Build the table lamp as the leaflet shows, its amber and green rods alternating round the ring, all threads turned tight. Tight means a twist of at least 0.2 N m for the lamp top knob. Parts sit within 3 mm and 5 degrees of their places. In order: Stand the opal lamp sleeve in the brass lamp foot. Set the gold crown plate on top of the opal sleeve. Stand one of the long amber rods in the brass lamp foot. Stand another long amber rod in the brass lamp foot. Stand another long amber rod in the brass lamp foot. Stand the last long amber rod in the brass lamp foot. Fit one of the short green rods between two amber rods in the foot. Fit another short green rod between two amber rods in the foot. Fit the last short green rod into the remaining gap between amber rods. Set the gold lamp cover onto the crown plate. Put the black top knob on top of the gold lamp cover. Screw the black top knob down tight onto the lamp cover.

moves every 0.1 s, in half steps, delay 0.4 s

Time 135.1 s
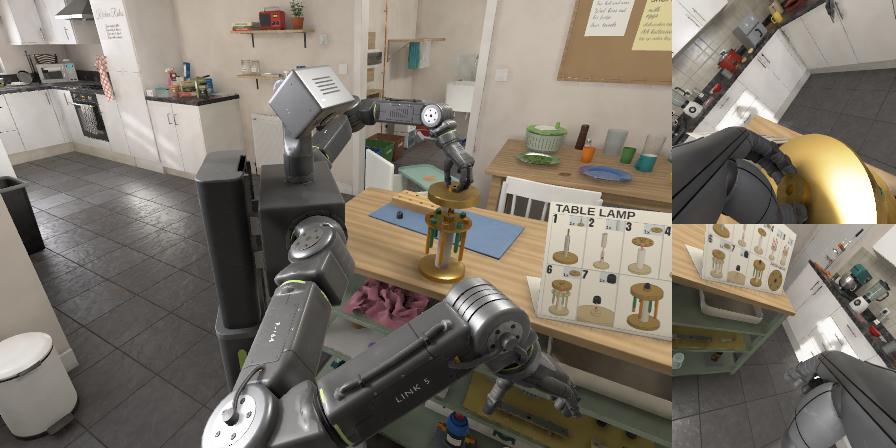C527 R562614337500600500599500517081t513490603i518589604m503590605r489590602l476588586e475604318 L579596492500600500439500579024t513480604i521444606m506445605r492464547l482464543e508558557

hold
hold
L497506501
L499514502497500501500
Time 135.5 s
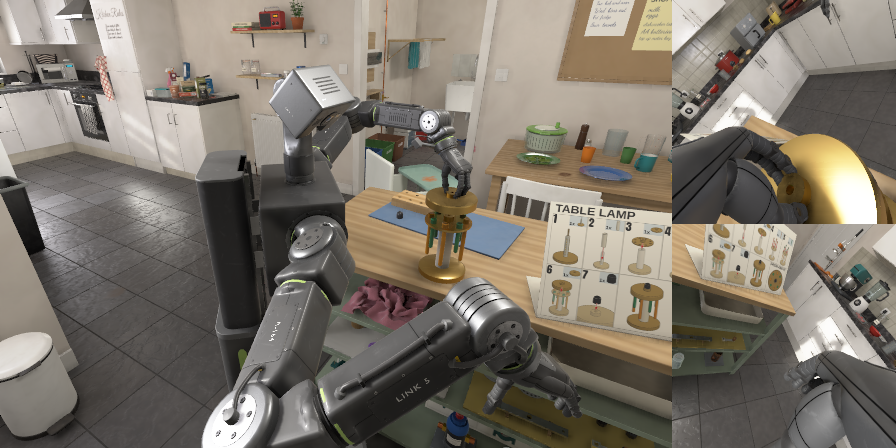C527 R562614337500600500599500517081t513490603i518589604m503590605r489590602l476588586e475604318 L578599491500600500440500580024t513480604i521444606m506445605r492464547l482464543e508559558

L499524502
L499528502496500503500
L496530503497500501500
L496528503
L497526501
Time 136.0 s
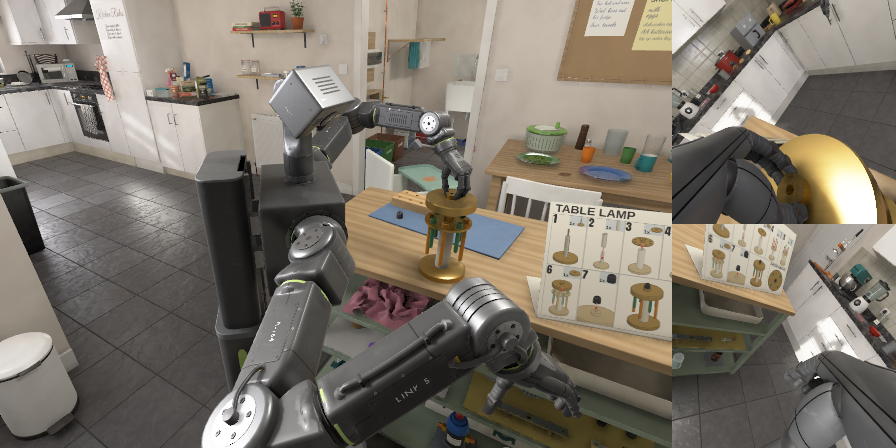C527 R562614337500600500599500517081t513490603i518589604m503590605r489590602l476588586e475604318 L579601491500600499440501580024t513480604i521444606m506445605r492464547l482464543e508560558

L497520501
L497514501
hold
hold
